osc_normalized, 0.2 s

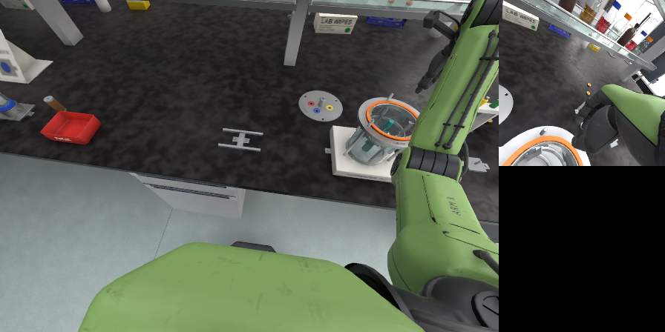R 620 -410 1084, -4 0 -100, 75 -66 -3, 17, tips 15 30 125, 23 62 125, 7 62 125, -10 40 66. Base. Camera 115 8 1424, 48 6 -87, 13 -99 0

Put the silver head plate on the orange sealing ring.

[-0.002, -0.001, 0.002, 0.000, 0.000, 0.000, 0.64, 0.000, 0.000, 0.000, 0.000, 0.000, 0.000, 0.000, 0.000, 0.000, 0.000, 0.000, 0.000, 0.000, 0.000, 0.000]
